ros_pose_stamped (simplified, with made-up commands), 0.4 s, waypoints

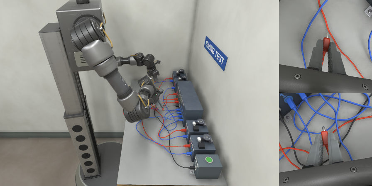R 429 -92 860, 46 -21 -86, -56 -82 -9, 11. L 491 265 860, 32 11 -94, 31 -95 0, 11. Base. Camera 147 -963 1590, 13 82 -56, 98 -18 -3
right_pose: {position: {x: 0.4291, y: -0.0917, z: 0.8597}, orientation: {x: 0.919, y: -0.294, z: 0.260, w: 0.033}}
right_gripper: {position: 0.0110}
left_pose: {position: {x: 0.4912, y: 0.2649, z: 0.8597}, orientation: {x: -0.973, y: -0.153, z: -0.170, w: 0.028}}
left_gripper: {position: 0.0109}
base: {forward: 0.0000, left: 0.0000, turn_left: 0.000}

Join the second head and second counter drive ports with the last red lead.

right_pose: {position: {x: 0.5122, y: 0.0600, z: 0.8464}, orientation: {x: 0.956, y: -0.129, z: 0.262, w: -0.027}}
right_gripper: {position: 0.0000}
left_pose: {position: {x: 0.5505, y: 0.2423, z: 0.8465}, orientation: {x: -0.981, y: 0.089, z: -0.172, w: -0.015}}
left_gripper: {position: 0.0000}
